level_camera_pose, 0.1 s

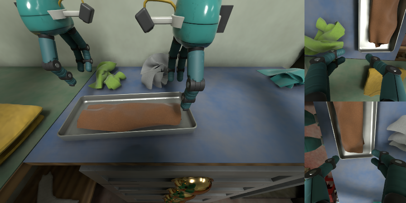R 60 136 192, 0 100 0, -4 0 100, 79, tips 0 -49 146, 12 48 147, -12 47 147. L -190 133 253, 1 100 1, 0 1 -100, 49, tips 0 34 145, 12 -32 146, -12 -33 146. Base. Head 0 43. Camera 1048, 0 68 73, 100 0 0
R515534298500600500496500600079t500500500i500500500m500500500 L453533313501600501500501400049t500500500i500500500m500500500 B500500500 E500500

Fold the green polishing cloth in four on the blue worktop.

Rt500499500 L450535320501600501500501400049t500500501i500499500m500499500
